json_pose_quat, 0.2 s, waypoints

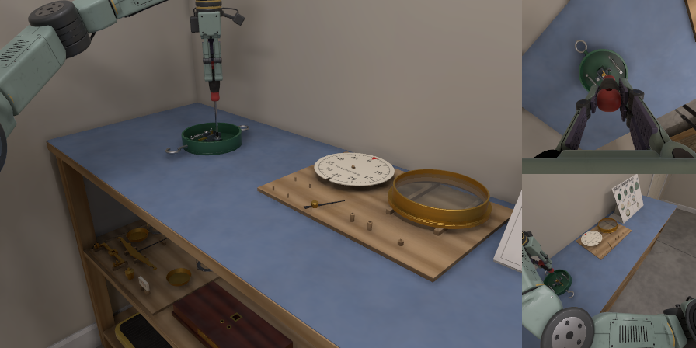R 820 193 205, 0 0 -100, -56 -83 0, 31. Base. Camera 201 -767 444, 56 71 -42, 77 -63 -3
{"arm": {"position": [0.820, 0.193, 0.205], "rotation": [0.000, -0.955, 0.295, 0.001], "gripper": 0.031}, "base": [0.000, 0.000, 0.000]}

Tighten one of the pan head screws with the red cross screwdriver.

{"arm": {"position": [0.820, 0.193, 0.203], "rotation": [0.002, -0.850, 0.527, -0.001], "gripper": 0.022}}
